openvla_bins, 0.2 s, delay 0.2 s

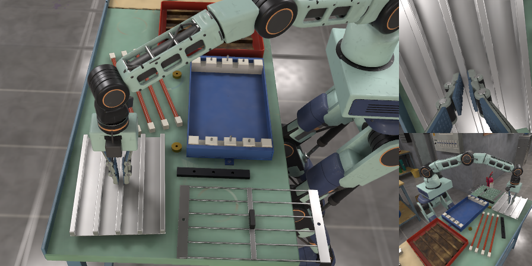R -185 99 1103, -4 67 75, 100 -1 7, 11. Base. Camera 941, 4 -66 -75

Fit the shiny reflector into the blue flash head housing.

151 100 129 128 129 129 0 128 128 128
